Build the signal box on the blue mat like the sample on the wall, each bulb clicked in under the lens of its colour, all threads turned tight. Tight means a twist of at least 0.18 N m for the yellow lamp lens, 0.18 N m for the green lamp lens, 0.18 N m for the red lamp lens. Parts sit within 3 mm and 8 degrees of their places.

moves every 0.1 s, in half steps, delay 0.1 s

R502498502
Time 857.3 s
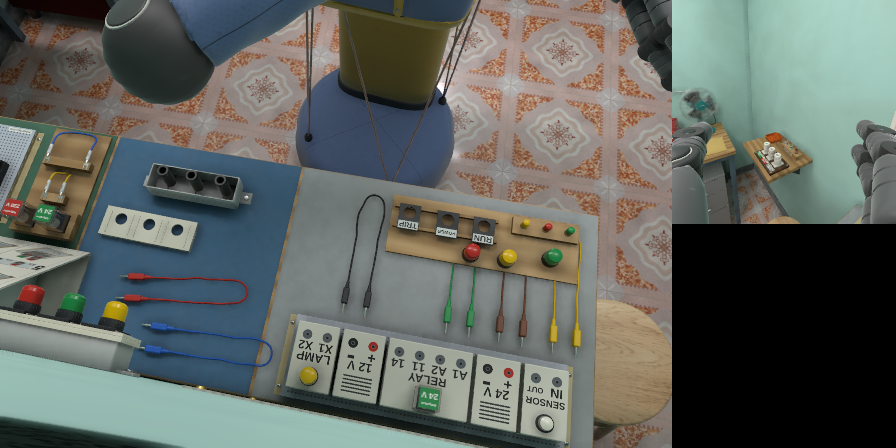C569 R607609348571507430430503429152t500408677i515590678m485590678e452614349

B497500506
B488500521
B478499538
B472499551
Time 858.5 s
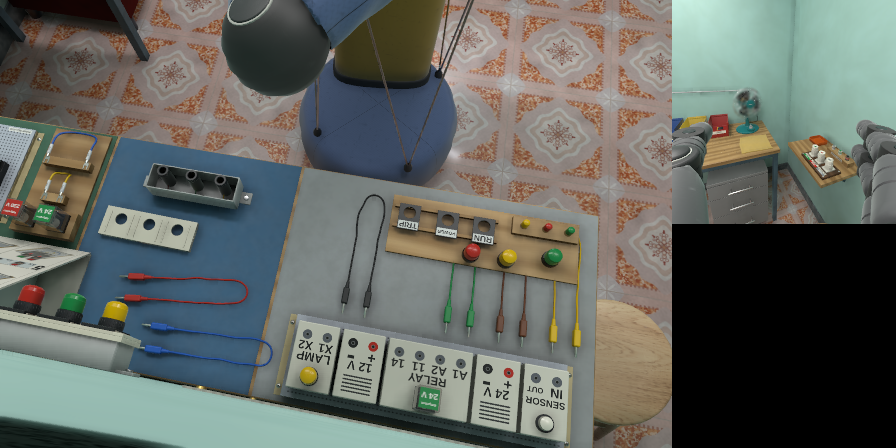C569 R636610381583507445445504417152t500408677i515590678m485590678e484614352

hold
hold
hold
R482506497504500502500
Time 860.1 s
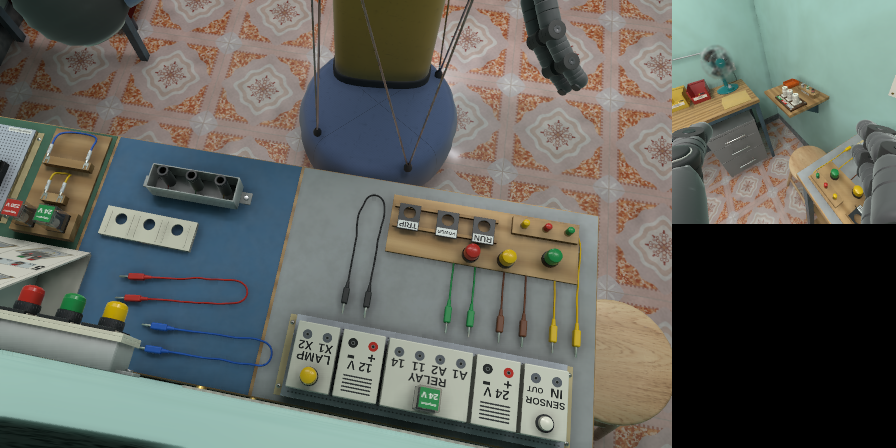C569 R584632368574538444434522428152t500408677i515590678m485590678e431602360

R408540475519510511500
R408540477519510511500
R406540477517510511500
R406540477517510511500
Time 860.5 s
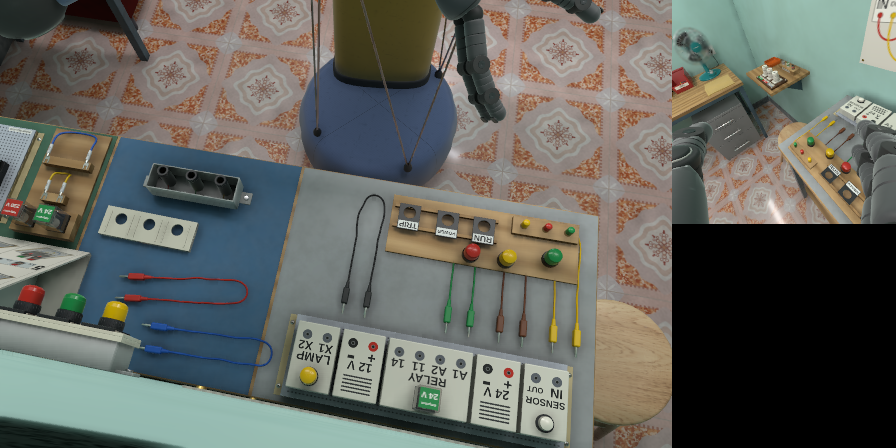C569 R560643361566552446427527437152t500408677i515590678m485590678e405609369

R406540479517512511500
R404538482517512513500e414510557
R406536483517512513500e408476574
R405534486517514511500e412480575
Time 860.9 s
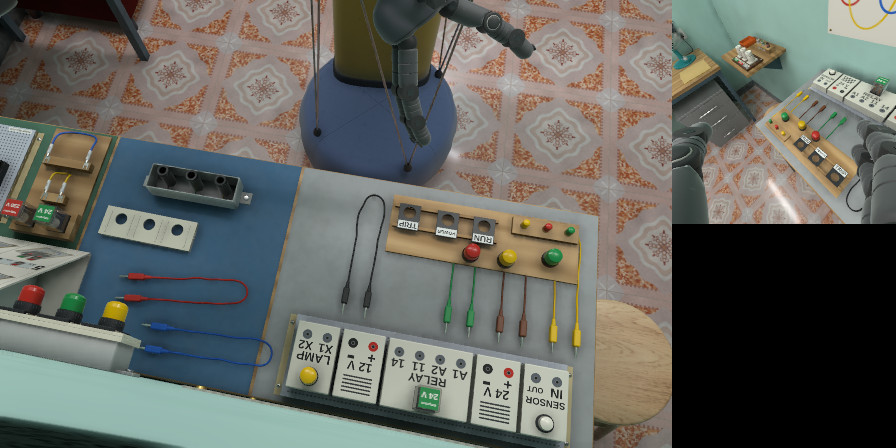C569 R539652357557563447420528447152t500408677i515590678m485590678e387610381

R403534488515514511500e417504569
R403536488515512511500
R403536488515514511500
R403534490515514511500e439500569
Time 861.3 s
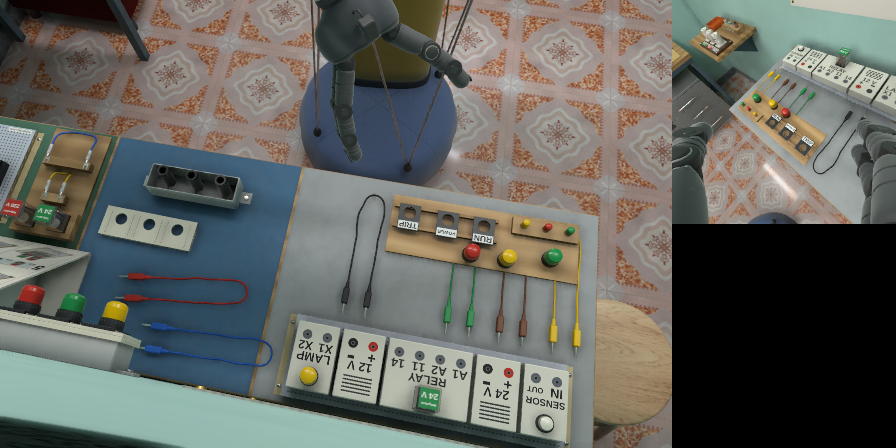C569 R517660354548572450414528458152t500408677i515590678m485590678e371612395

R403534490515514513500e440482575
R403532490513516513500e443494569
R403534490513516511500e449508564
R401536490513516511500e453496568
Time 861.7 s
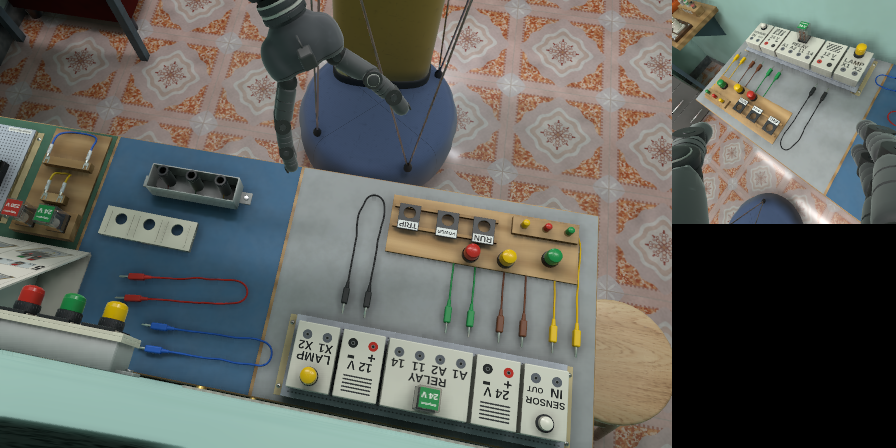C569 R498667351538579452408525469152t500408677i515590678m485590678e362610406

R401534490511516513500e459490563
R403532490511516513500e467488559
R405532490511516513500e466490557
R401534490511516513500e472496552
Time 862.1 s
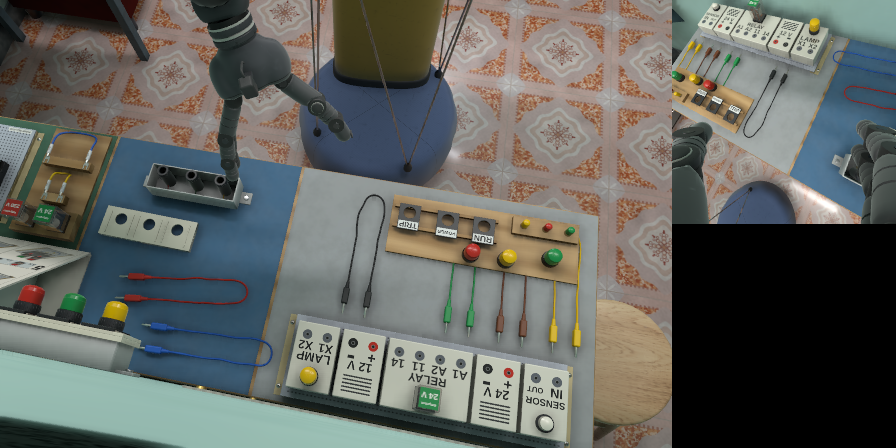C569 R476675349527586456404521481152t500408677i515590678m485590678e354609419

R401534490509516513500e476492550
R403534488509518513500e482480546
R403534490509518513500e485482541
R403534490509518513500e487486537
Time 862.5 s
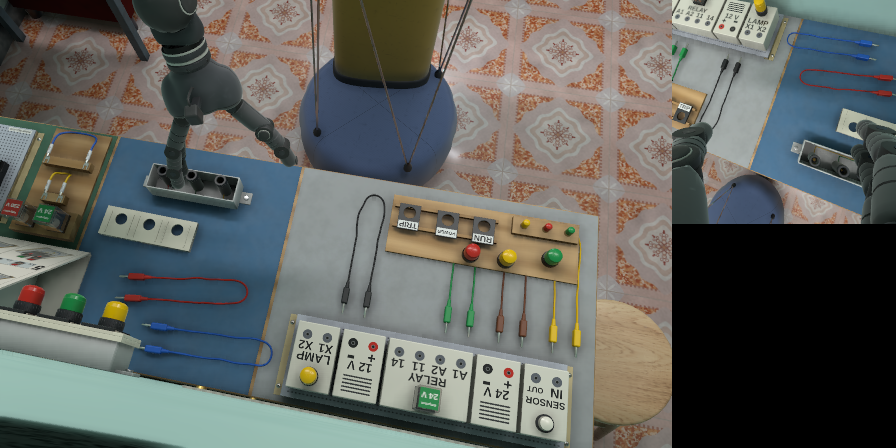C569 R451685346513591460401512496152t500408677i515590678m485590678e348605432

R403534490507518513500e489484535
R403534490507516513500e493476533
R403534490507516513500e492488527
R403532488505518516500e491510515
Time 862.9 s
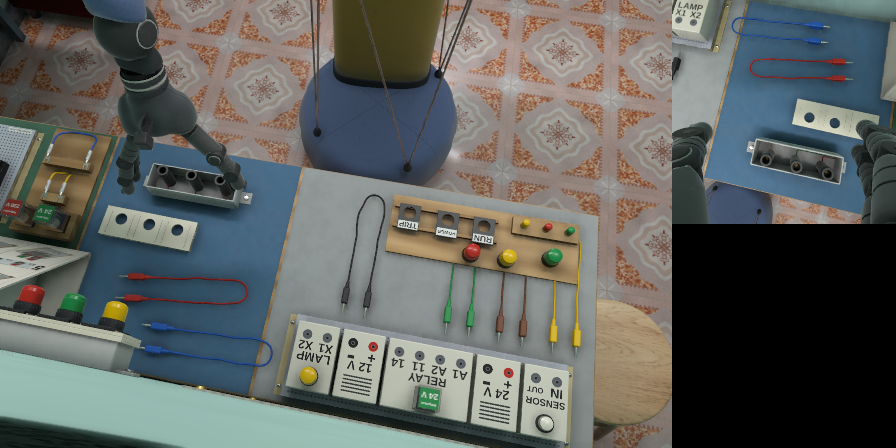C569 R432692343503593464400505507152t500408677i515590678m485590678e346602437

R407536487505518516500e489522509
R417542487503516514500e492520505
R429546486503514512500e496518498
R457546485
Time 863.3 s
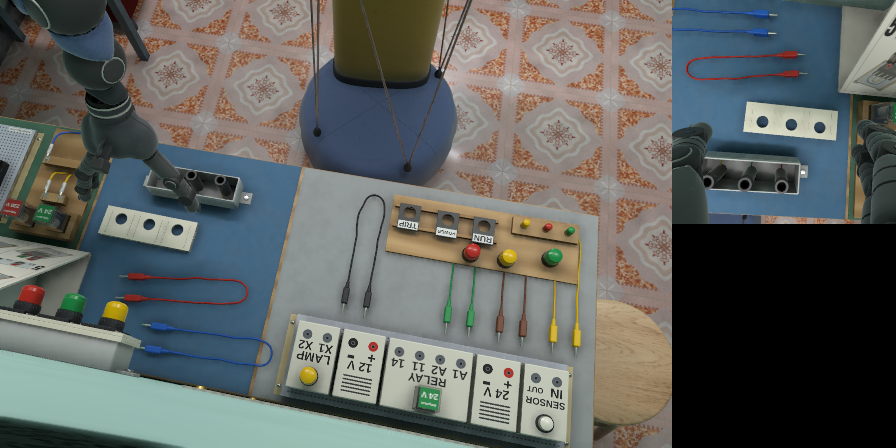C569 R412701340490594468402496519152t500408677i515590678m485590678e344604440

R485538487
R498524494
hold
hold
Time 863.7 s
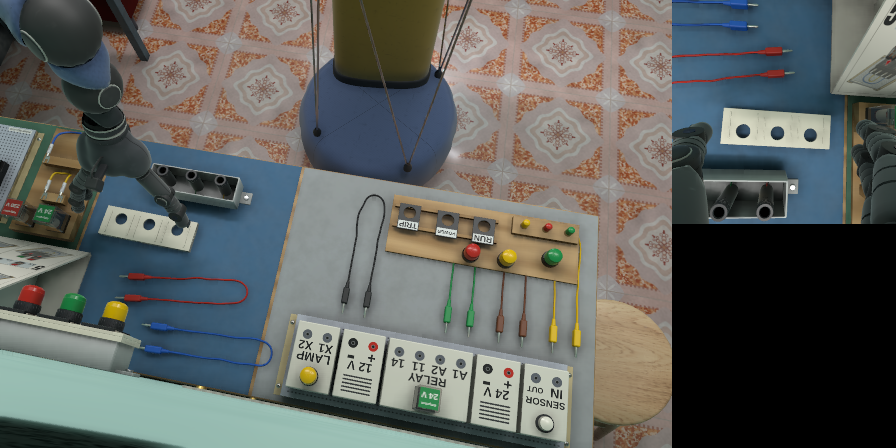C569 R408708338488594469402494521152t500408677i515590678m485590678e344607439

hold
hold
hold
R504496500
R506494502
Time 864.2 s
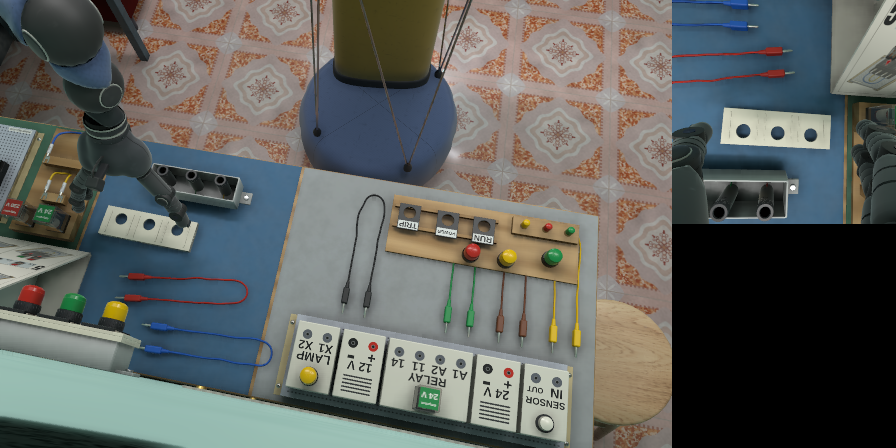C569 R408708338488594469402494521152t500408677i515590678m485590678e344607439

hold
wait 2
Rt500499499i500502499m500502499
Rt500492496i500508496m500508496
Rt500482489i500518490m500518490
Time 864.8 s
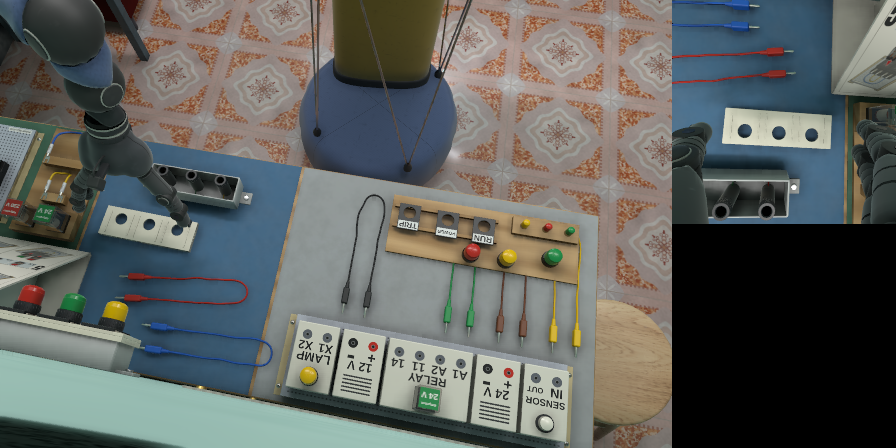C569 R409708338488594469402494521152t500406676i515592677m485592677e344607438

Rt500477483i500524485m500524485
Rt500480484i500521486m500521486
Ri500513490m500513490
Rt500495495
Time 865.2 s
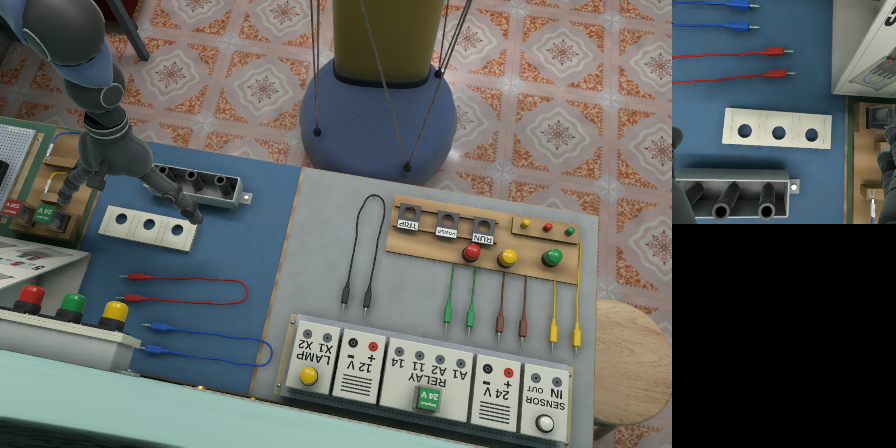C569 R409708338488594469402494521152t500382658i515617662m485617662e344607438

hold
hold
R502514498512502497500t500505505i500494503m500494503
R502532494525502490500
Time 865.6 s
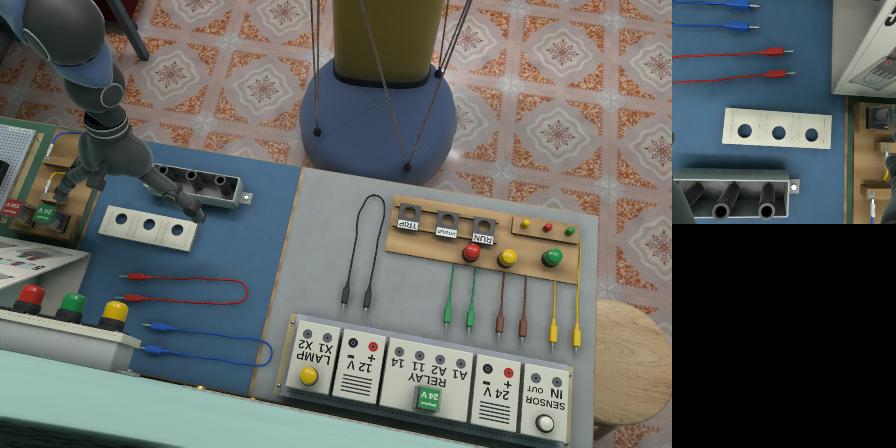C569 R409708338488595470402494521152t500381657i515618660m485618660e344607438

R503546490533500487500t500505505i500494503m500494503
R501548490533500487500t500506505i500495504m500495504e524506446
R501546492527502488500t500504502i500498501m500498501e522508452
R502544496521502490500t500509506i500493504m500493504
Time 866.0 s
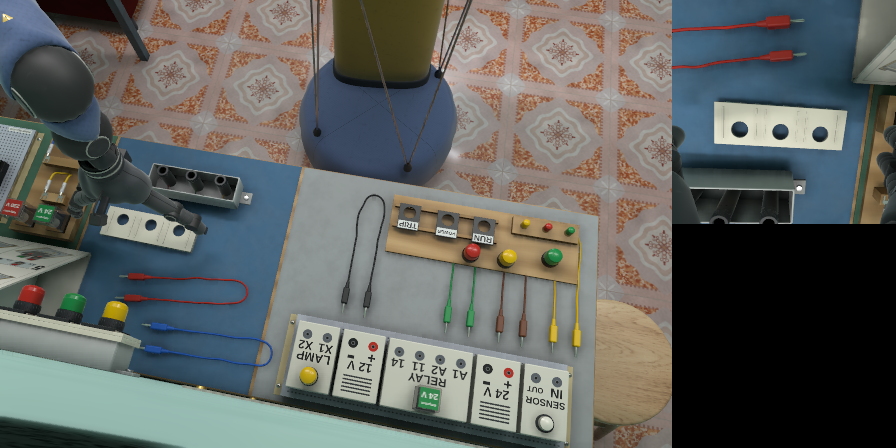C569 R409719336496600492402498521152t500388663i515611665m485611665e349608428

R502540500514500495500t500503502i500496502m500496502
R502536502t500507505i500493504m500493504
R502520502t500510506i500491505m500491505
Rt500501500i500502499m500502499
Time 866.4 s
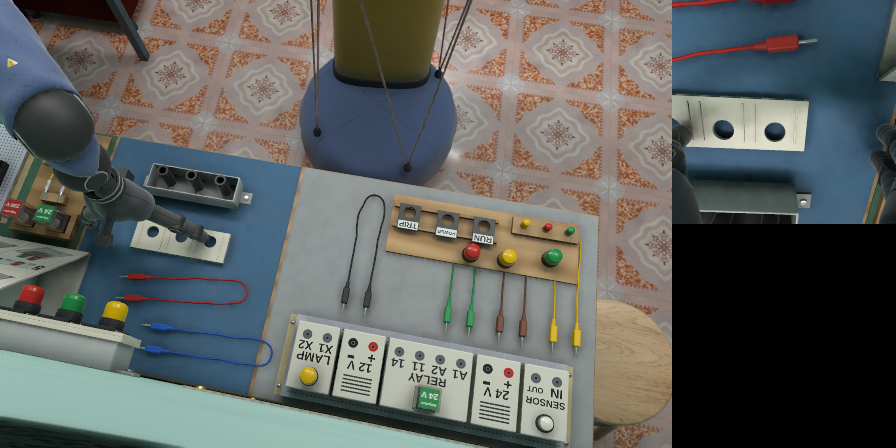C569 R409727336501600500402501521152t500392666i515605668m485605668e352610422

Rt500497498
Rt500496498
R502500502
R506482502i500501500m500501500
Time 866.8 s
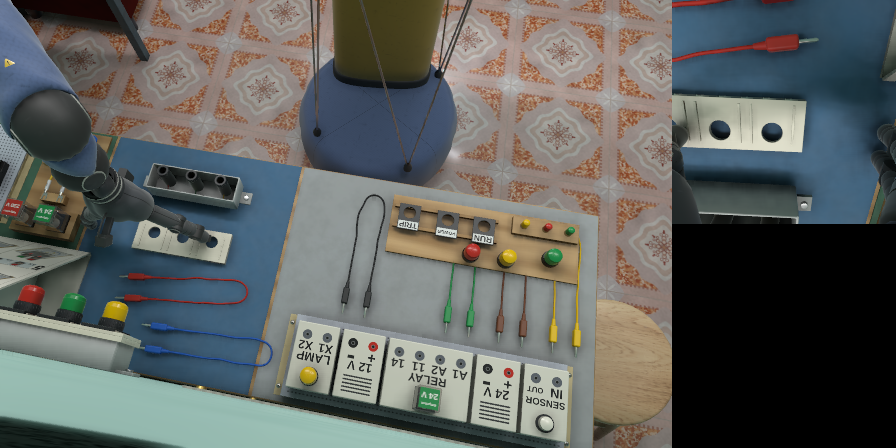C569 R409727336502600500402502521152t500388664i515607667m485607667e351611423

R516466497
R545466484t500502501
R570478474500496502500e536480447
R572496474e538488445
